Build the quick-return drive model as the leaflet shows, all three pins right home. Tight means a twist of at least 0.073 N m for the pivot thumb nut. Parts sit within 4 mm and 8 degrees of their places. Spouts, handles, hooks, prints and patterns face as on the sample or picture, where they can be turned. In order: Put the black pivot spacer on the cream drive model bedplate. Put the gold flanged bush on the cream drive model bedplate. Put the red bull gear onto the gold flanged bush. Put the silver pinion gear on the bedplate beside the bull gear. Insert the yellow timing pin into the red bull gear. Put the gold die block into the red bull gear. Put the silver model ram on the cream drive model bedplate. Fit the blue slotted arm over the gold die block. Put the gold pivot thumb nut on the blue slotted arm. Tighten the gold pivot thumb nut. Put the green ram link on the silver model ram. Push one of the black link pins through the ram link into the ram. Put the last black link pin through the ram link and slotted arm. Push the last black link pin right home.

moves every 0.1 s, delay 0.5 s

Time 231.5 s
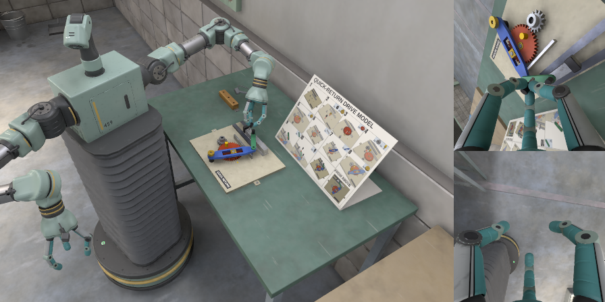C544 R383730382511594468401507486075t500454647i539523646m461522646e307685398 L523736534479583449481548586008t500507645i511494646m486493646e490673618

L499512486497508492500
L499516492
L499513498499502498500
hold
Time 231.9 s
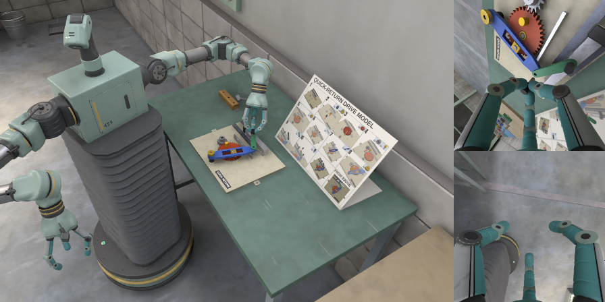C544 R383730382511594468401507486075t500454647i539523646m461522646e307685398 L524736524485583446506555583008t500507645i511494646m486493646e493692615

hold
L499499501
hold
hold
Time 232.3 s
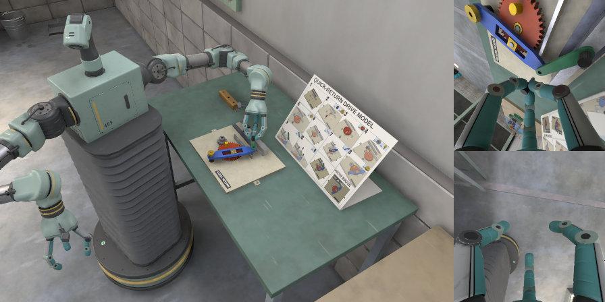C544 R383730382511594468401507486075t500454647i539523646m461522646e307685398 L524740519488582444519557580008t500507645i511494646m486493646e495700611

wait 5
L499499502
hold
L500499502
hold
hold
hold
